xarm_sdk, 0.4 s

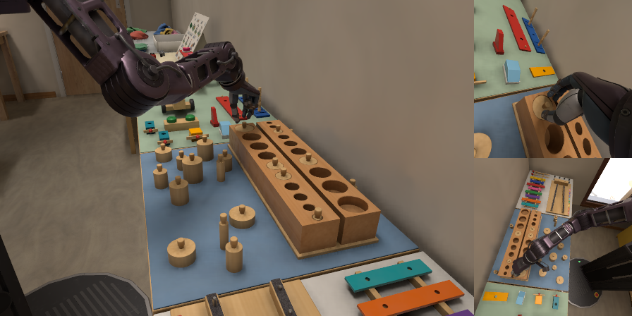R 523 -221 102, 2 0 -100, 99 12 2, 27, tips 13 20 104, 20 59 105, 5 60 105, -8 34 50, -18 34 45. Base. Camera -116 -827 423, 64 62 -45, 70 -72 -1
arm.set_servo_cartesian([523.1, -221.0, 102.3, 178.6, 0.1, 96.8])
arm.set_gripper_position(284)
arm.move_thumb(12.6, 20.0, 104.4)
arm.move_index(20.2, 58.9, 105.0)
arm.move_middle(5.1, 60.1, 104.8)
arm.move_ring(-8.1, 34.3, 50.2)
arm.move_little(-18.4, 33.9, 45.2)
base.move(0.0, 0.0, 0.0)

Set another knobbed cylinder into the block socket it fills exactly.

arm.set_servo_cartesian([451.1, -192.5, 102.0, 179.8, 0.2, 108.2])
arm.set_gripper_position(281)
arm.move_thumb(12.1, 19.9, 104.8)
arm.move_index(19.9, 58.7, 105.3)
arm.move_middle(5.1, 59.8, 105.3)
arm.move_ring(-8.4, 33.4, 54.9)
arm.move_little(-18.4, 33.9, 48.2)
base.move(-0.1, -0.1, 0.0)
